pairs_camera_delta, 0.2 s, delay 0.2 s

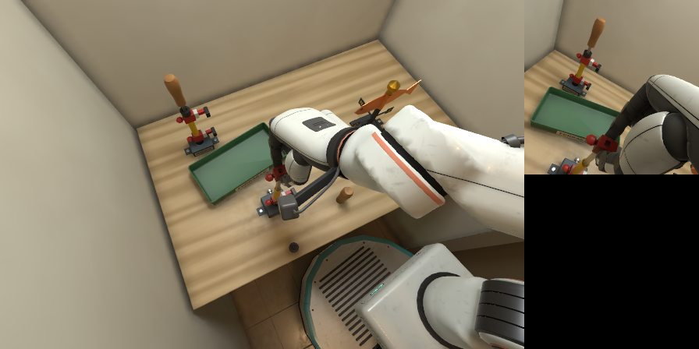R 42 -8 504, -11 43 90, -39 -85 36, 5, tips 22 49 176, 22 85 178, 10 64 89, -15 61 80, -31 59 73. Base. Camera 711, -1 -39 -92

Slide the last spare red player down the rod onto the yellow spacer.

position x=+1 y=+22 z=+52 rotation rx=+0.0 ry=+0.0 rz=+0.1 grip=-5 thumb thumb_x=+1 thumb_y=+14 thumb_z=-4 index index_x=+2 index_y=-14 index_z=-5 middle middle_x=+0 middle_y=+0 middle_z=+0 ring ring_x=+0 ring_y=+1 ring_z=+0 little little_x=+1 little_y=+0 little_z=+1 | base forward=+0 left=+0 turn_left=+0.0
